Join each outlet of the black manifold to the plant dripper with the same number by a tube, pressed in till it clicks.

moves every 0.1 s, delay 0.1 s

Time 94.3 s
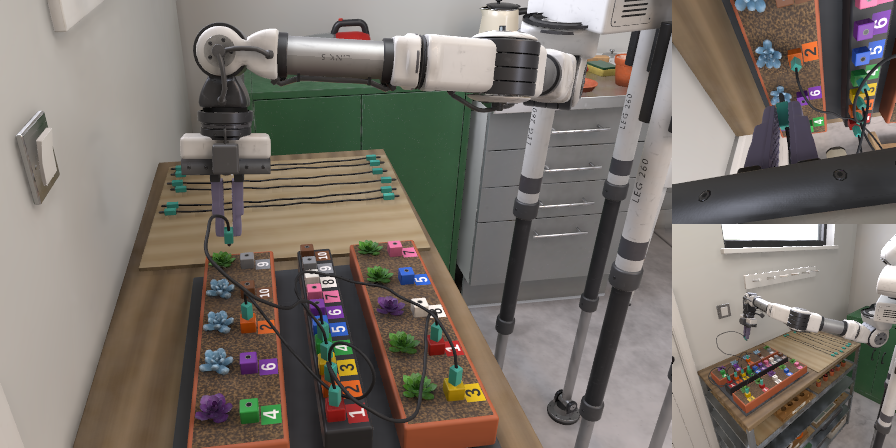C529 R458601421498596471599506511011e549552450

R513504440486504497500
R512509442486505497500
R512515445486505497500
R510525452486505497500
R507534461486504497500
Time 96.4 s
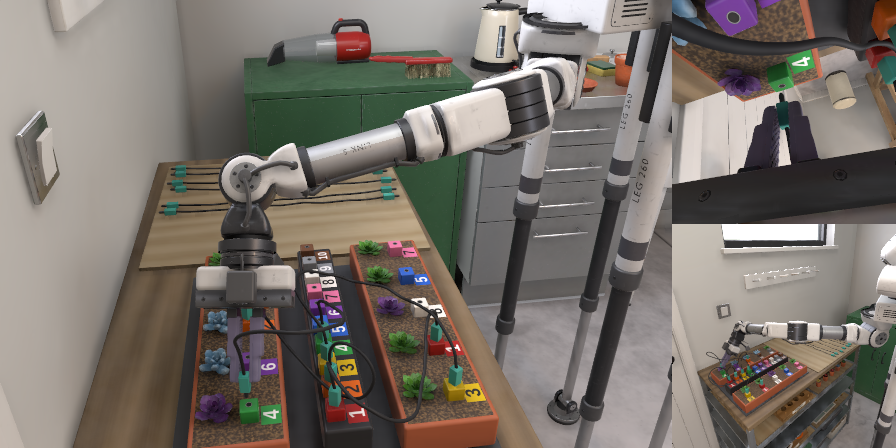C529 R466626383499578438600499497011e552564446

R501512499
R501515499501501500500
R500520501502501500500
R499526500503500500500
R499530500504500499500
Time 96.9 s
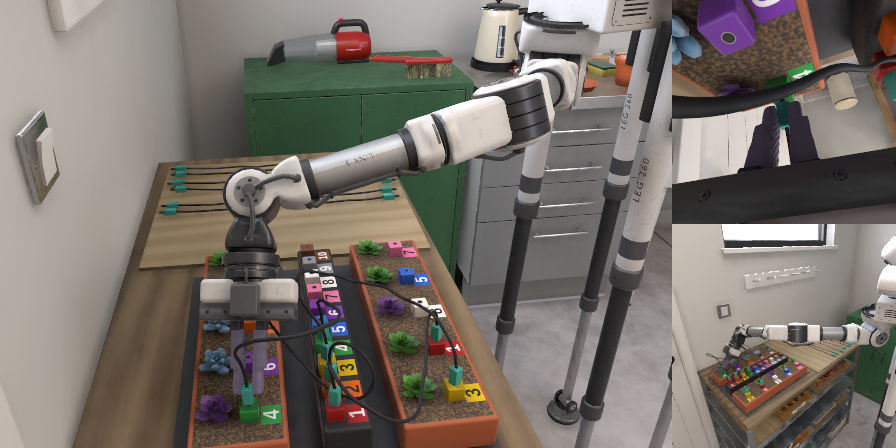C529 R466630383498578437600500497011e552567446

R499533500
hold
R499530500
R499522501
R499513501503501499500
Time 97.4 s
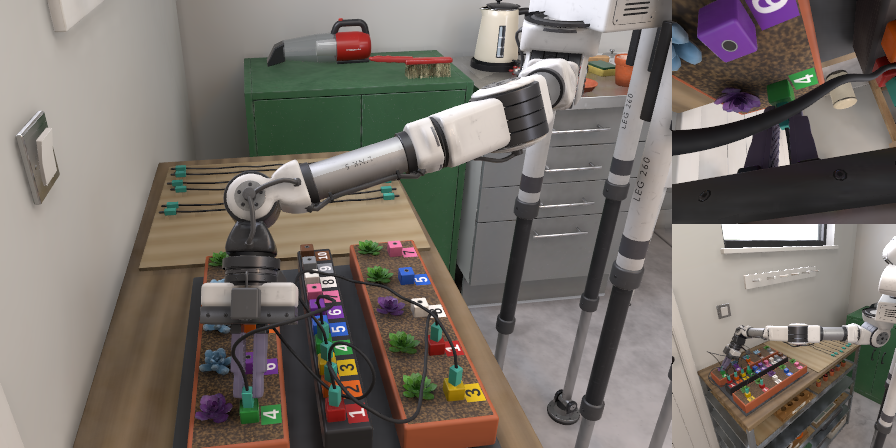C529 R466631383498577437600500497011e551567446

R500505501502501499500
R500498501
R500496501501500499500
hold
hold
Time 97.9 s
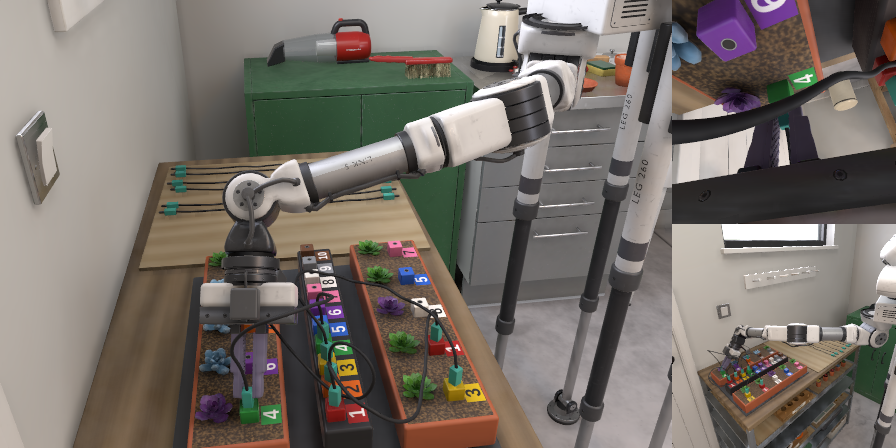C529 R466631383499578437600499497011e552566445

R499496501500500500513
hold
hold
R500497501
R501500501
R501498503
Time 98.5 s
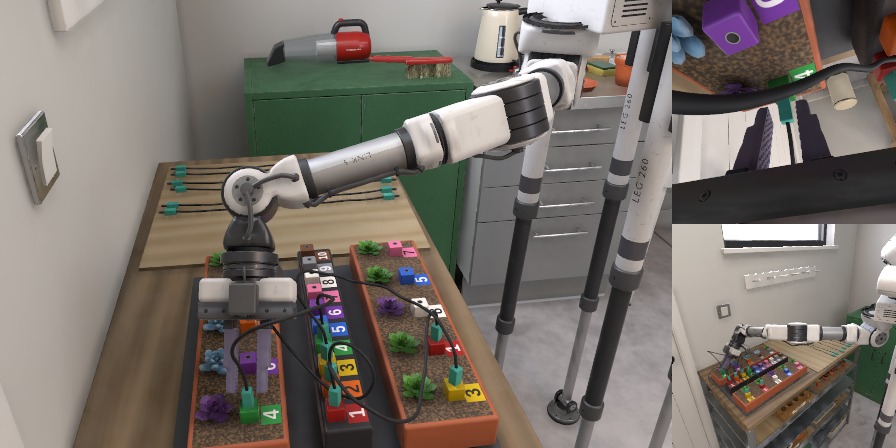C529 R466630383499578437600499497024e552566446

R501492507
R500482513e507492498
R500472516e507485499
R502463517
R504457517
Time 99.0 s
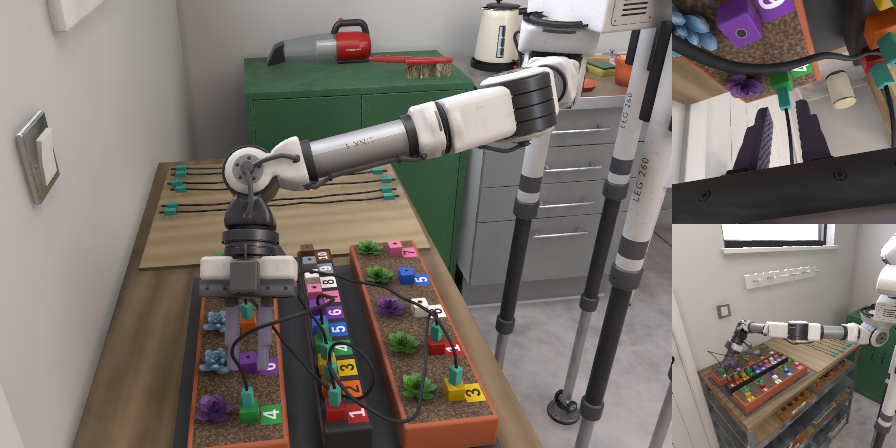C529 R466621389499578437600499497024e555559445

R507455517
R508458517
R508468512
R505480508
R503491504
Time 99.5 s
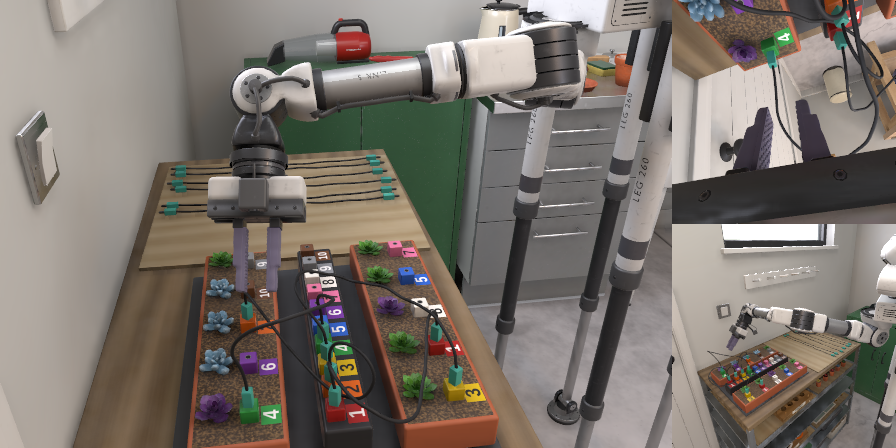C529 R470600396499578437600499497024e561547446

hold
hold
hold
B499498500
B497493500
B495485500
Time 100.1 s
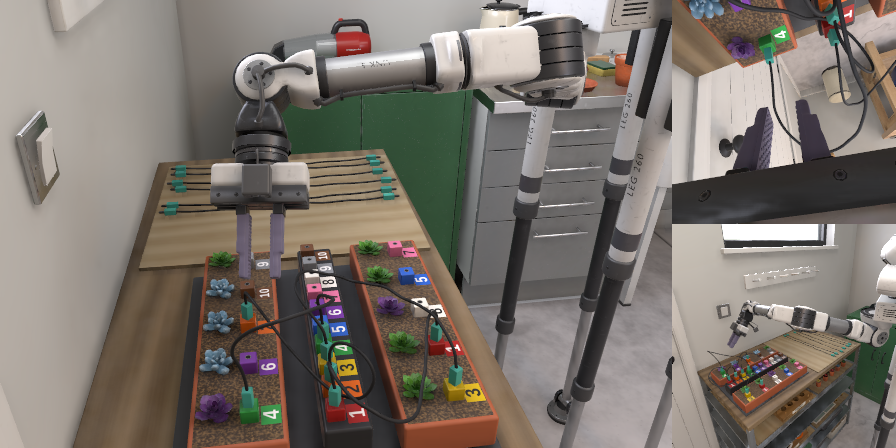C529 R470599397499578438600499497024e561547448

B492477500
B489471500
B487466500
B486462500
B485460500
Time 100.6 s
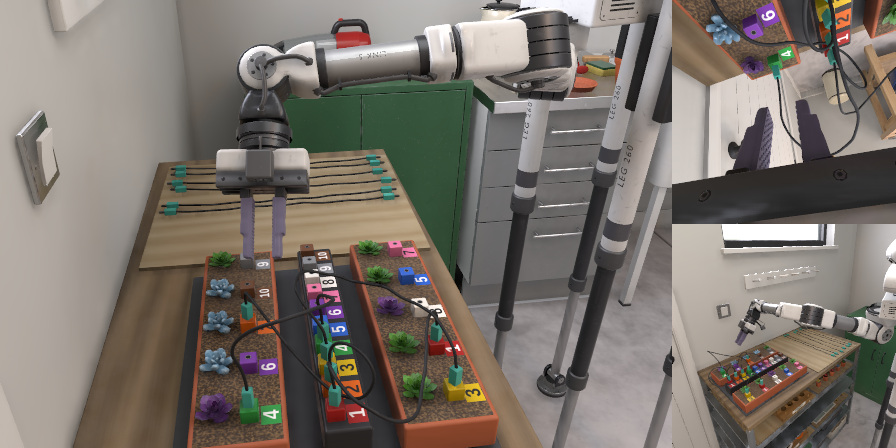C529 R470599410499578437600499497024e561547460

B485460500
B485462500
B487466500
B489470500
B491476499
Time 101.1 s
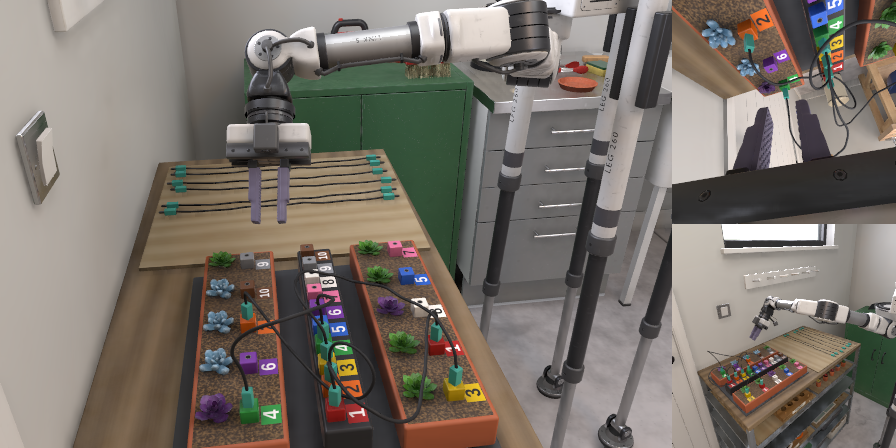C529 R470599434499578437600499497024e560547485

B493483500
B496491500
hold
hold
hold
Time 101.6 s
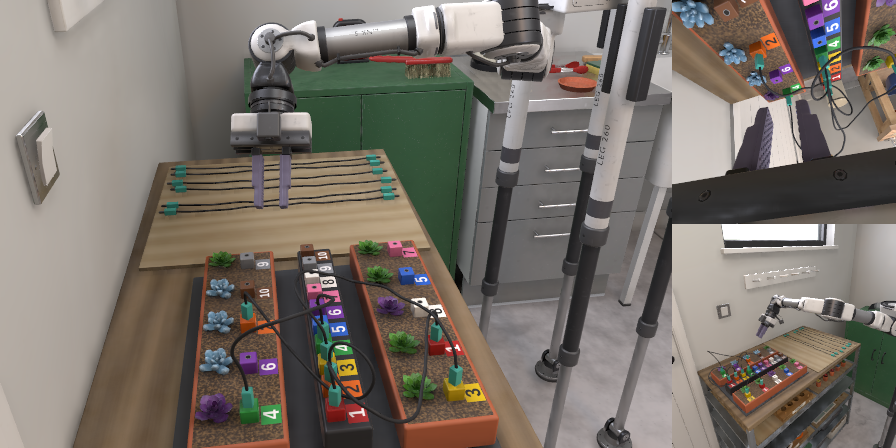C529 R470599441499578437600499497024e560547490

hold
hold
R502501506502502498500
R504502513504503497500
R508502523507506494500
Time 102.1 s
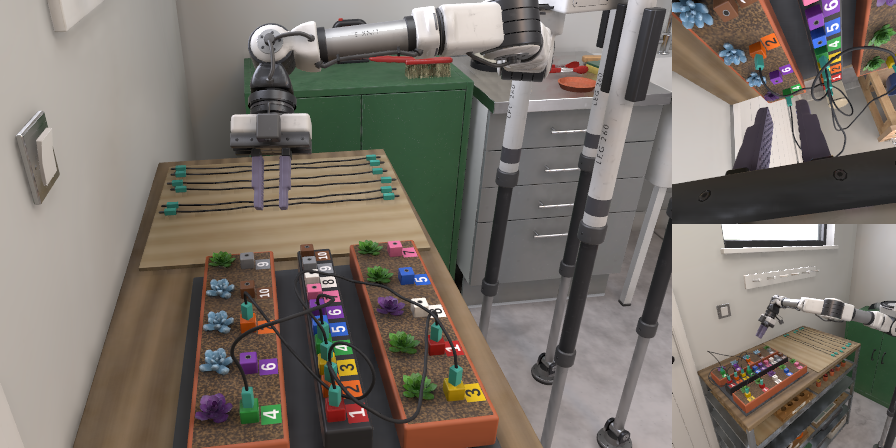C529 R470599442499579439600497495024e561546490

R511503531509508492500
R513504537511510490500
R513503540513511489500
R513503541513511489500
R514502541513510489500
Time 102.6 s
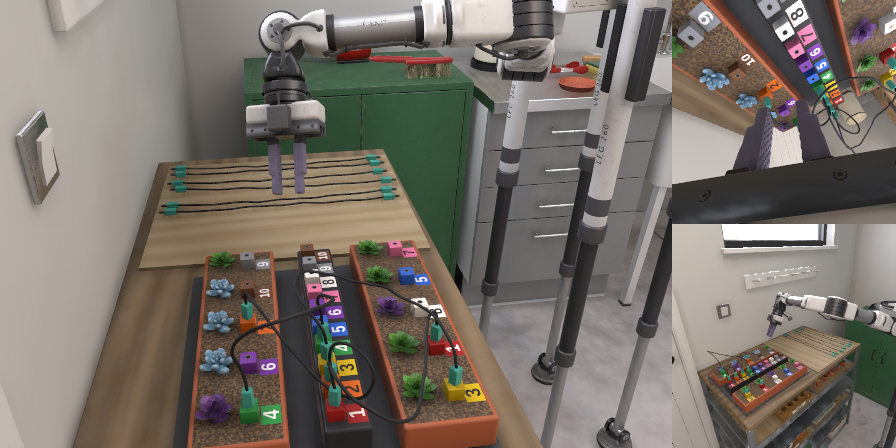C529 R476600457503588452597485480024e565544489

R515502541513510488500
R515502542513511488500
R515503542513511489500
R515504541513511489500
R515506540513510489500
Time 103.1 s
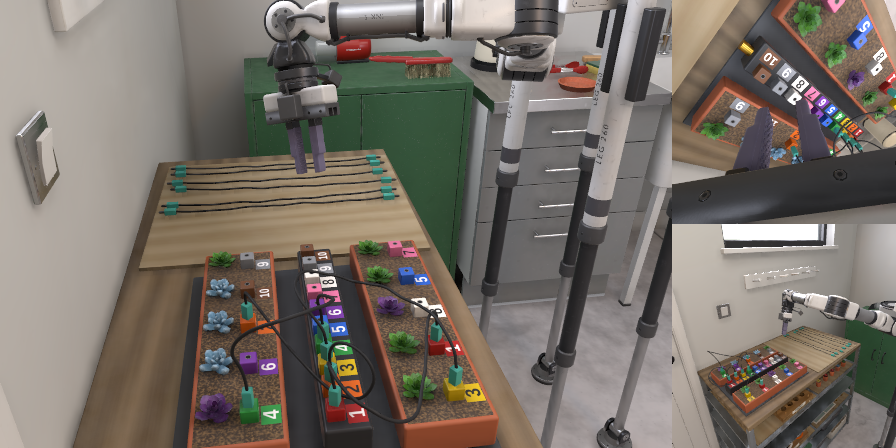C529 R484601479514595470586474457024e566543489

R514508540512510489500
R514510540512511489500
R515511540513511489500
R515513538513510489500
R514514538513510489500
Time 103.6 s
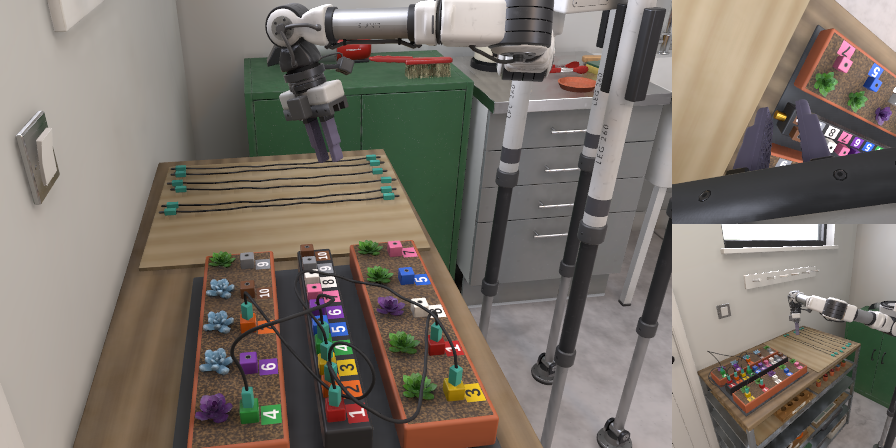C529 R493606502530595489568470433024e563547488

R514516537512511489500e488504503
R514516536512511489500e487501505
R514516536512510489500e486508503
R514518535513510489500e484509504
R513519534513511489500e483505506
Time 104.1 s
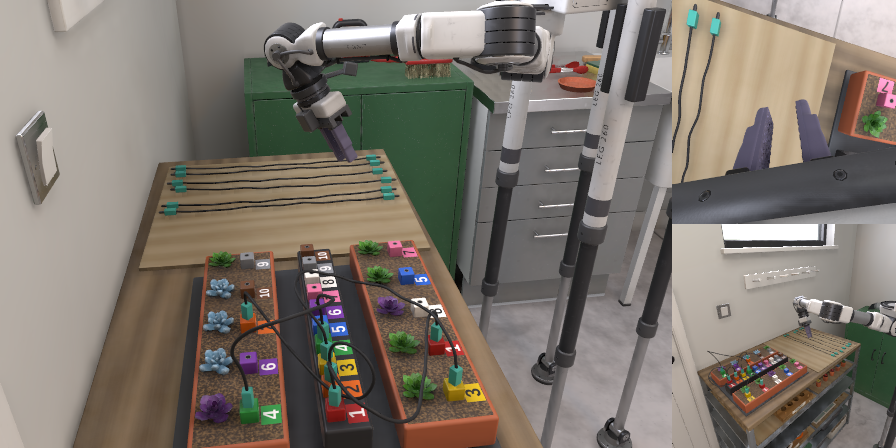C529 R500613519546589500550474417024e558550490

R513519534513511489500e482509506
R514519534512511489500e481508507
R514520532512510489500e480510508
R514521531512510490500e480513508
R514524529512510490500e478513510
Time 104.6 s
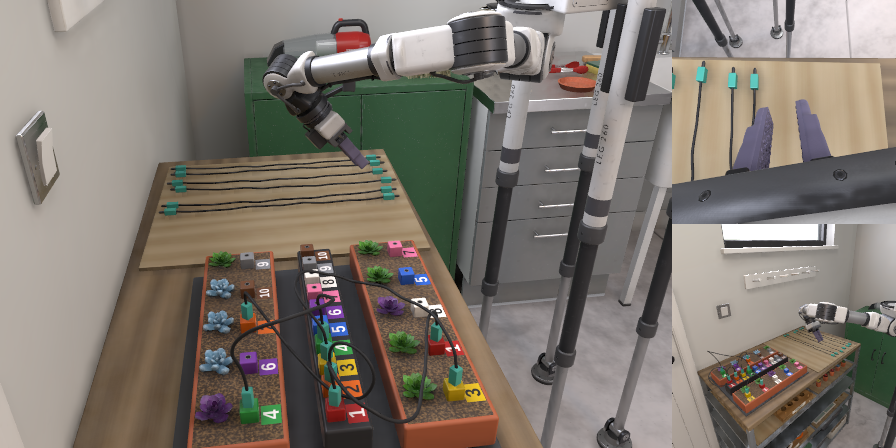C529 R508625539566575508526488404024e546556494

R514525524510509491500e483515507
R512525518508507493500e487520504
R509521510505504496500e493518501
R506514504
R503507501501500500500
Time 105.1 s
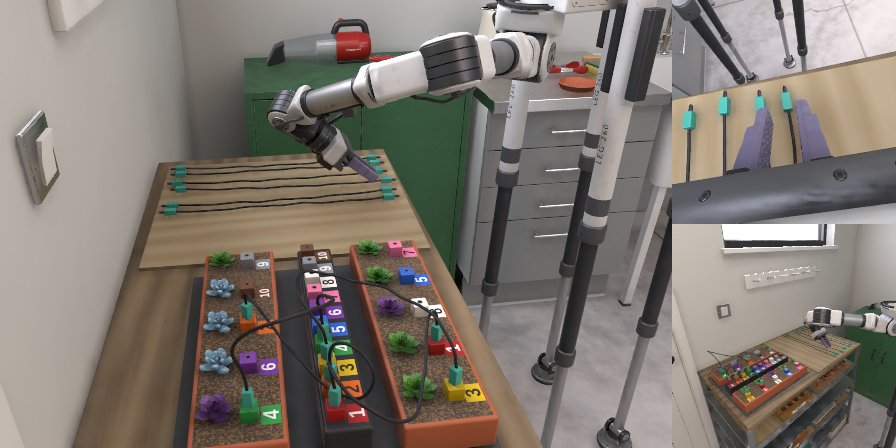C529 R514636548576565509512499401024e540563496

hold
hold
hold
hold
R504505500
R509512500
